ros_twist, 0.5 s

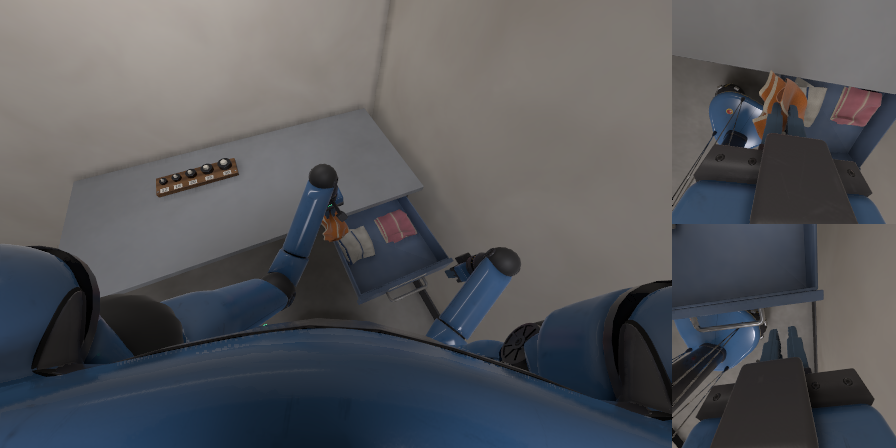R 361 -388 821, 18 10 -98, 47 -88 0, 14. L 529 52 904, 13 -4 -99, 42 -90 9, 10. Base. Camera 97 4 1586, 50 3 -87, 6 -100 0

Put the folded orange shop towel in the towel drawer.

right_twist: {linear: {x: 0.000, y: 0.000, z: 0.000}, angular: {x: 0.00, y: 0.00, z: 0.00}}
right_gripper: {position: 0.014}
left_twist: {linear: {x: -0.092, y: -0.219, z: -0.042}, angular: {x: 0.05, y: 0.13, z: 0.00}}
left_gripper: {position: 0.006}
cmd_vel: {linear: {x: 0.000, y: 0.000}, angular: {z: 0.000}}
